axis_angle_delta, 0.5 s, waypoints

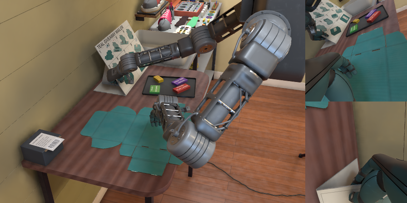R 707 -270 914, 5 -69 -72, 96 23 -16, 5, tips 15 34 125, 21 55 126, 4 54 126, -13 56 122. L 382 36 894, 0 -1 -100, -56 83 -1, 78, tips 15 0 124, 21 -93 125, 4 -93 125, -12 -94 122. Base. Camera 71 1099 1741, 26 -80 -54, -95 -30 -2

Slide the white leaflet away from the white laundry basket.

right position: -0.2 1.1 0.0; rotation: -0.80 -0.60 0.04 0.5; gripper: 0.0; thumb: 0.1 1.3 -0.4; index: 0.0 -0.6 -0.3; middle: 0.0 -0.3 -0.2; ring: 0.0 -0.2 -0.1
left position: 0.0 0.0 0.0; thumb: 0.0 0.0 0.0; index: 0.0 0.0 0.0; ring: 0.0 0.0 0.0
base: 0.0 0.0 0.0
